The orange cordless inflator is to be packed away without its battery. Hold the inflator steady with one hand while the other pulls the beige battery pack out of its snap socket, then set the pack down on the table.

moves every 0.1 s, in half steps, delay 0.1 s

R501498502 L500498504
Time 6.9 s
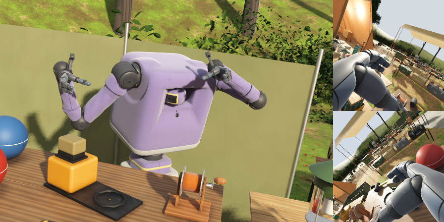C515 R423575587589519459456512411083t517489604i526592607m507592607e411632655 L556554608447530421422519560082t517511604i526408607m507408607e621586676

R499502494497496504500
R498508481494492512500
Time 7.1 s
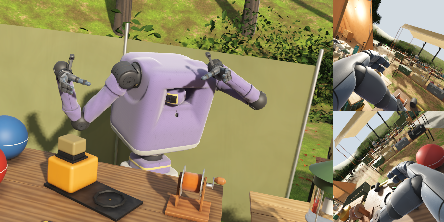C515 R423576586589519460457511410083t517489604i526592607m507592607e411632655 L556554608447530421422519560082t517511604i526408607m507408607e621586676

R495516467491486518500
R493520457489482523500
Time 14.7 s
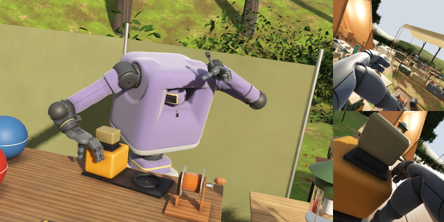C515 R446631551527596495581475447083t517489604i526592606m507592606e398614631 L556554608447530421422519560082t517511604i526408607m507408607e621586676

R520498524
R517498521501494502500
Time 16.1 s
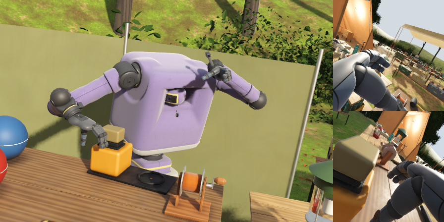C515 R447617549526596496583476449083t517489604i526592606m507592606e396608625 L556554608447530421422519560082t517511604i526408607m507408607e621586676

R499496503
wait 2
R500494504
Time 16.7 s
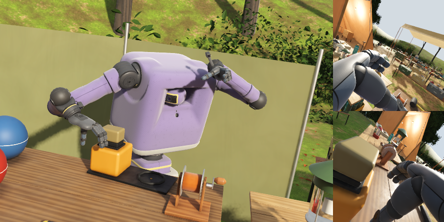C515 R447617549526596496583475449083t517489604i526592606m507592606e396608625 L556554608447530421422519560082t517511604i526408607m507408607e621586676

hold
Lt508496502i500497500m500497500
Lt534475500i500487496m500487496
Lt550449488i500477491m500477491
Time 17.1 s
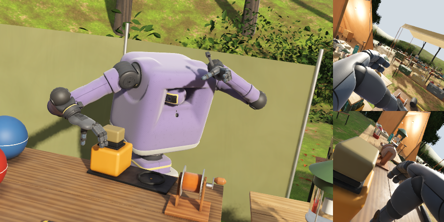C515 R447617549526596496583476449083t517489604i526592606m507592606e396608625 L556554608447530421422519560082t522509605i526406607m507406606e621586676

Lt541428470i500470483m500470483
Lt506424460i500475482m500475482
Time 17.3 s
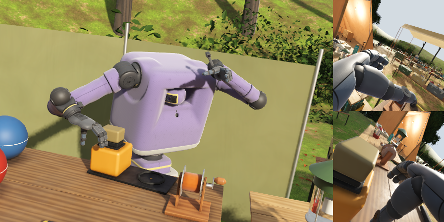C515 R447617549526596496583476449083t517489604i526592606m507592606e396608625 L556554608447530421422519560078t549490605i526396603m507396603e621586676

Lt486447469i500488490m500488490
Li500493493m500493493
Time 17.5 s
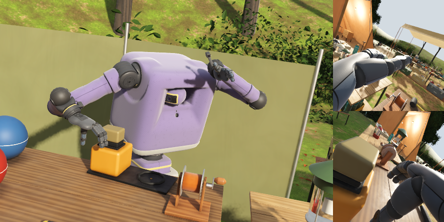C515 R447617549526596496583476449083t517489604i526592606m507592606e396608625 L556554608447530421422519560039t570429572i526375589m507375589e621586676

Lt490492496
Lt495496499
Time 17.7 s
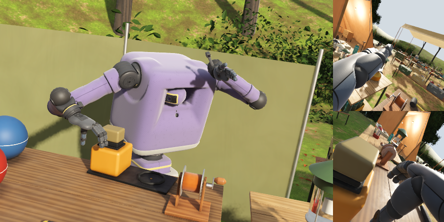C515 R447617549526596496583476449083t517489604i526592606m507592606e396608625 L556554608447530421422519560028t556415565i526372586m507372586e621586676

R502488504499504503500 L492504502500502496500t495497500
R505476506500514504500 L479518501499508489500t496498500i500499499m500499499
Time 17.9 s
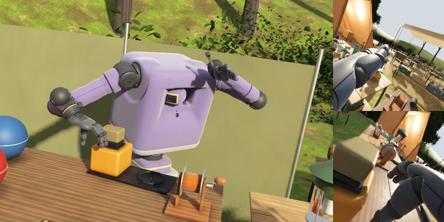C515 R447617549526597496583476449083t517489604i526592606m507592606e396608625 L556554608447531421422520560028t554414564i526370585m507370585e621586675

R508464507501522511500 L464532499498514481500t499500500
R511456508501528515500 L453544498499520474500
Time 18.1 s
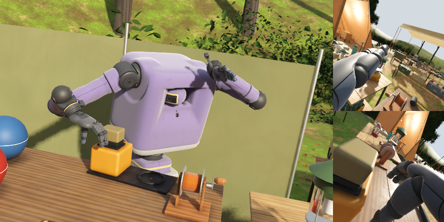C515 R447614550523597495580478444083t517489604i526592606m507592606e395606625 L553557608446533423426524563027t552413564i526370584m507370584e620587675

R513450509501532515500 L445550497499522470500t500499499e493506495
R514448511501536515500 L441552497499522470500t499499499e491500491
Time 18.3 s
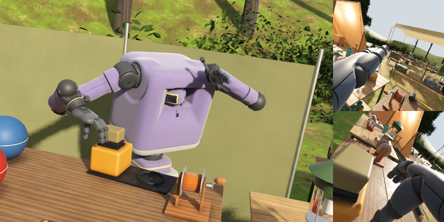C515 R448609550516598493574483435083t517489604i526592606m507592606e394603625 L547563607444539427434532568028t552413564i526370584m507370584e619588675

R514448511501536515500 L441550497499522470500
R516450510501534515500 L440550500498522468500
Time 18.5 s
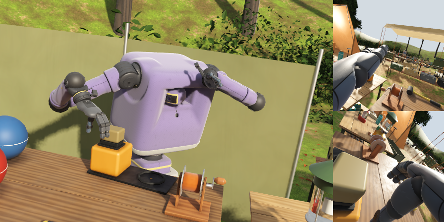C515 R450604551509599491566487426083t517489604i526592606m507592606e393599623 L540569607443545432444539573027t552412563i526370584m507370584e618588673

R519450511501534515500 L440552500500522467500
R519450513501536515500 L441552497500522469500
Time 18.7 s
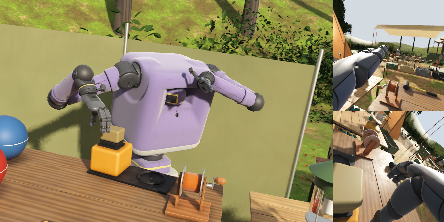C515 R451600551504600491559490420083t517489604i526592606m507592606e393597621 L535573606443550435452544576027t551412563i526370584m507370584e617588672

R519450513501536515500 L439552498499524470500e478490477
R521452512501534515500 L439552498498524468500e477484476
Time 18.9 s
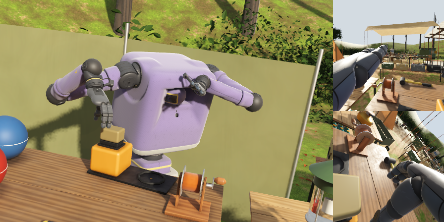C515 R453594553495599491545495411083t517489604i526592606m507592606e393587615 L527581606445559441468550580027t551412563i526370584m507370584e613587668

R524454513502534517500 L441552497498522468500e472484474
R526456516502534517500 L441552497499522470500
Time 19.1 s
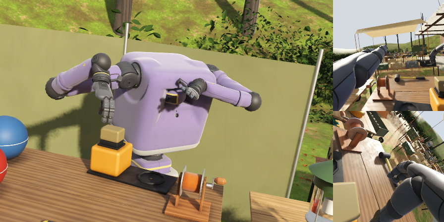C515 R455589554488599493533497406083t517489604i526592606m507592606e395578610 L520587605447565445481554582027t551412563i526370584m507370584e610585665

R529460519501534515500 L441552497500522469500
R534464519501534515500 L441552497500522469500
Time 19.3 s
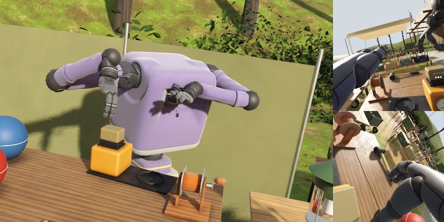C515 R457585555480598496521500402083t517489604i526592606m507592606e397568606 L514593604451571450495555583027t551412563i526370584m507370584e606584662

R539476521501534515500 L442554495499522470500
R541494525501536515500 L442556495499522470500e454498473
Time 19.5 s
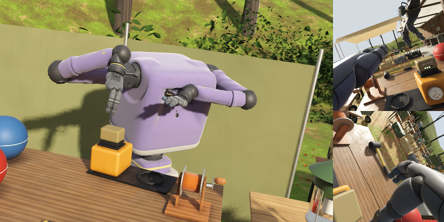C515 R461581557474597499508501400083t517489604i526592606m507592606e402558602 L507600604456577453508555583027t551412563i526370584m507370584e601583659

R538512524501534515500 L444554494499522470500e451516477
R532524520501532515500 L448552494499522470500e450530484
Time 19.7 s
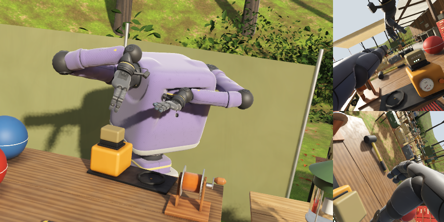C515 R465582560468595503495501400083t517489604i526592606m507592606e408549598 L501606603461581457522554581027t551412563i526370584m507370584e596584656

R524530517502530513500e558446477 L453548494498520472500e453532489
R518528514501526511500e550450485 L460540495499516479500e458526491
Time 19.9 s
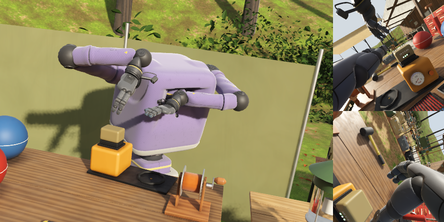C515 R468585561463593507483501401083t517489604i526592606m507592606e415543595 L496612602467585459534551579027t551412563i526370584m507370584e590588655

R511522510502520508500e542462491 L470532497498512483500e466520494
R508516507501514506500e532474493 L479524497498510487500e475514494
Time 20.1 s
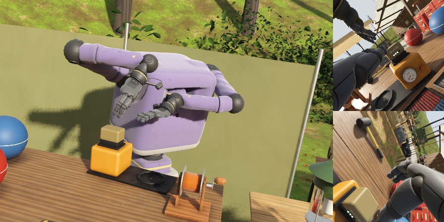C515 R469588562461591510476500403083t517489604i526592606m507592606e417541595 L493616601471587460541549577027t551412563i526370584m507370584e588589655

R503510505500508504500e522484496 L486514498498506492500e483508497
R502502504 L494504501500502496500e493504499
